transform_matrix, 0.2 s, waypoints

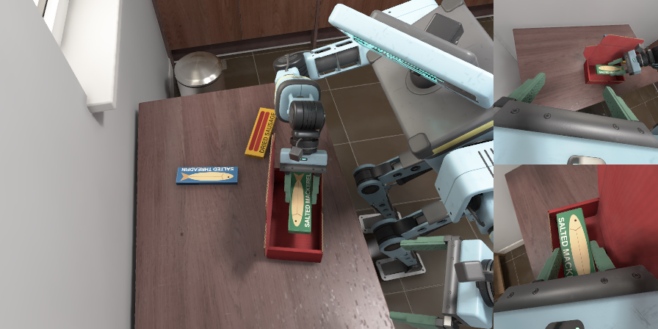R 482 148 100, 16 63 -76, 97 -25 0, 55. L 390 448 330, 64 -36 -68, -46 -89 5, 110. Base. Camera 631 621 974, -3 -56 -82, -99 14 -6
right matrix: 0.187 0.969 0.159 0.482 0.736 -0.245 0.631 0.148 0.651 -0.001 -0.759 0.100; gripper: 0.055
left matrix: 0.622 -0.455 0.637 0.390 -0.279 -0.889 -0.364 0.448 0.731 0.049 -0.680 0.330; gripper: 0.110
base: 0.000 0.000 0.000

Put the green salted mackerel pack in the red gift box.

right matrix: 0.187 0.969 0.159 0.488 0.735 -0.246 0.632 0.151 0.651 -0.001 -0.759 0.079; gripper: 0.052
left matrix: 0.623 -0.455 0.636 0.390 -0.279 -0.889 -0.363 0.448 0.731 0.049 -0.680 0.330
